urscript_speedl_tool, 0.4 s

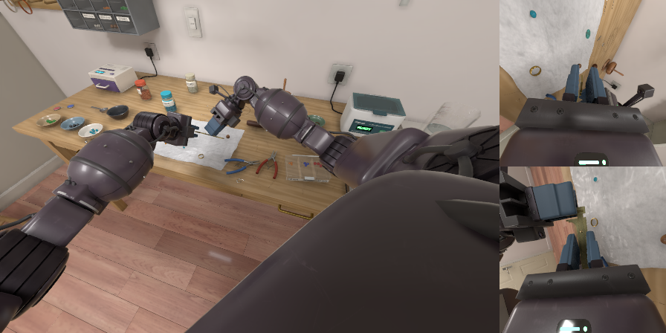R -129 399 517, -69 66 -29, 29 63 72, 15. L -200 406 520, 29 64 71, 23 -77 59, 15. Camera 502, 0 75 66, 100 0 0

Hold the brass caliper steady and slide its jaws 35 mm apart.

speedl(in_tool([0.001, -0.001, -0.001, 0.00, 0.00, 0.00]), a=5) # right
rq_move(231) # right
speedl(in_tool([0.001, -0.001, 0.019, 0.00, 0.00, 0.00]), a=5) # left
rq_move(215) # left
